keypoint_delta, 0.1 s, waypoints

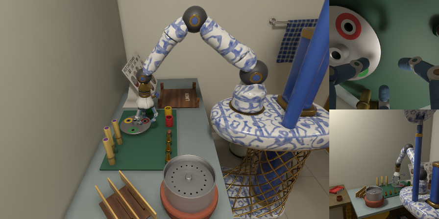R -132 588 826, -7 100 -1, 34 2 -94, 50, tips 0 -34 147, 28 16 146, -29 16 146. Camera 692, -3 54 84, 100 5 0

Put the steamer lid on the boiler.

R472514545518502499514498498t500500500i500500500m500500500
